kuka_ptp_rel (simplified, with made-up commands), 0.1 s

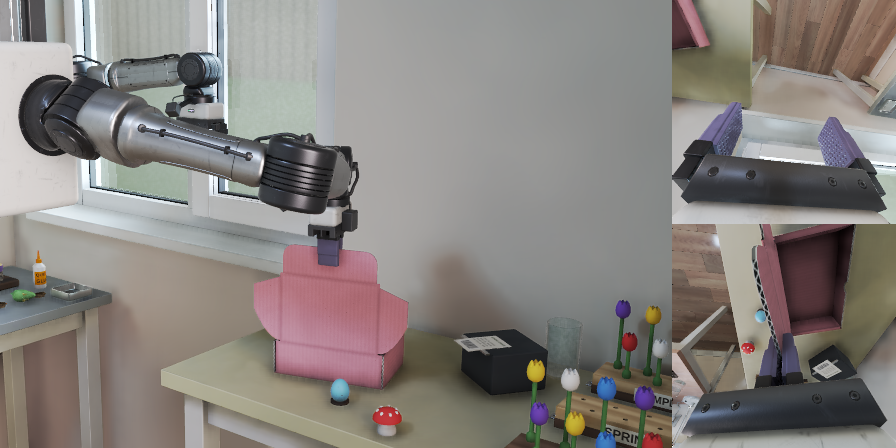R joints 41 79 -50 114 78 -86 107, 407 -448 1179, 0 0 -100, 96 27 0, 3. L joints 93 12 -84 91 93 -97 79, 502 -28 1334, 0 0 -100, 0 100 0, 94. Torso joints 585. Base. Camera -834 -1342 1573, 80 57 -21, 58 -81 2

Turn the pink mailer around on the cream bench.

R: PTP_REL {A1 0.16, A2 0.02, A3 0.05, A4 -0.73, A5 0.17, A6 -0.02, A7 -4.11}
R: GRIP(0.0)
